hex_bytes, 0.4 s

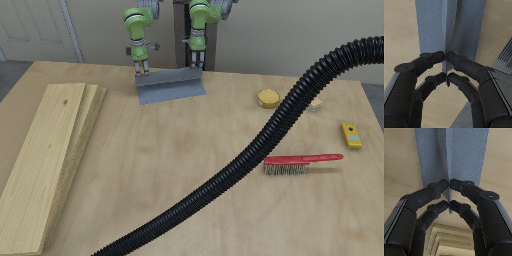R -225 807 1122, 0 100 1, 25 1 -97, 0, tips 18 -6 148, 18 9 148, -18 8 148, -18 -7 148. L 13 806 1182, -6 99 -10, -25 8 97, 0, tips 18 4 147, 18 -11 147, -18 -8 147, -18 7 148. Camera 1784, 0 72 69, 100 0 0

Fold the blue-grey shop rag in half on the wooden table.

806AA4A6278D7FD821FFF8008008008008008008008008008008008007CE57EAA0700704819FEC800800800800800800800800800800800800
